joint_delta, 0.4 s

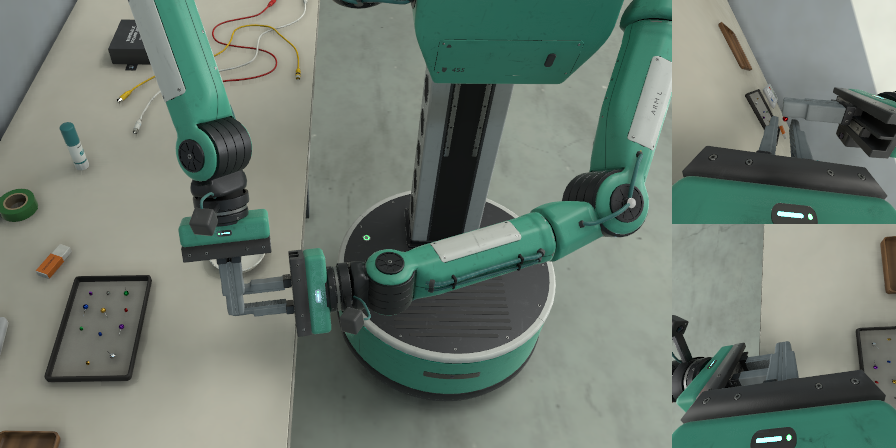R joints -32 134 1 116 -99 17 50, 586 -413 118, 51 9 -86, 16 -99 0, 0. L joints 52 -14 -73 60 131 -13 149, 564 -413 97, 16 -99 0, -58 -9 81, 18. Torso joints 575. Camera 1078 -270 830, -67 -1 -75, -2 100 0

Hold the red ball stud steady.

R500473514505481525501500 L499500501500500499499500
